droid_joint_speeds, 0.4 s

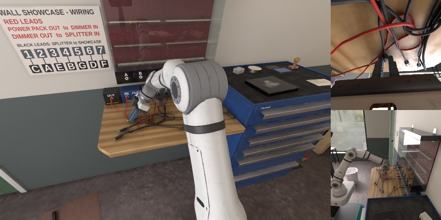R joints -12 28 90 39 66 -107, 589 245 18, -10 57 -81, -98 -19 -1, 12. Torso joints 283. Base. Camera 10 140 480, 80 -9 -59, -11 -99 0

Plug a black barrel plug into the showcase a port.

[-0.01, -0.18, -0.08, -0.04, 0.09, 0.33, 1.00, 0.001, 0.000, 0.000, 0.000]
